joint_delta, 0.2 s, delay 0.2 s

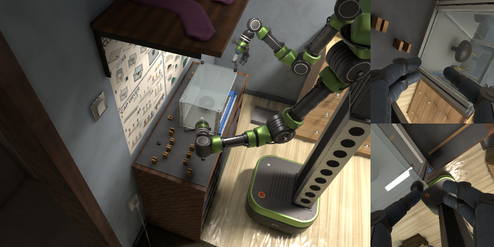R joints 5 9 115 36 -102 130, 516 -195 1071, 0 0 -100, -50 -87 0, 30, tips 0 -24 146, 12 23 147, -12 23 147. L joints 30 19 67 82 -99 86, 585 277 982, 22 -64 -74, 27 -68 68, 31, tips 0 25 145, 12 -24 147, -12 -24 147. Torso joints 759. Base. Camera 327 1165 2105, 24 -60 -76, -93 -36 0

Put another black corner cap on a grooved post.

R500500500500500500501t500499501i500500500m500500500 L462451595187590564501t500500500i500500500m500500500 B500500500
